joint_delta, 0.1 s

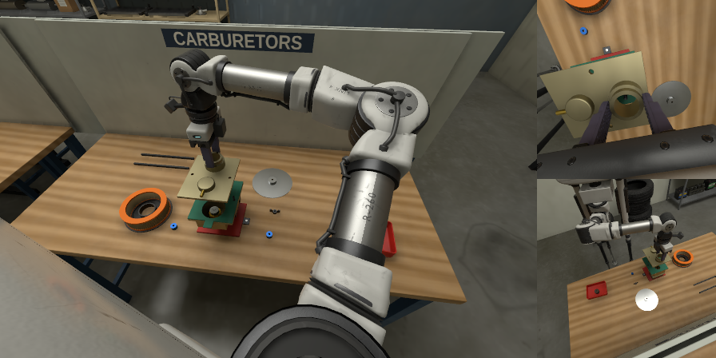R joints 5 110 -86 99 -70 89 -14, 586 368 244, 1 1 -100, 95 32 1, 46. Torso joints 649. Base. Head 26 47. Camera 242 35 640, 61 30 -73, 44 -90 0

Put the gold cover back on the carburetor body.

R501472468521470469508490 B500500500 E501500
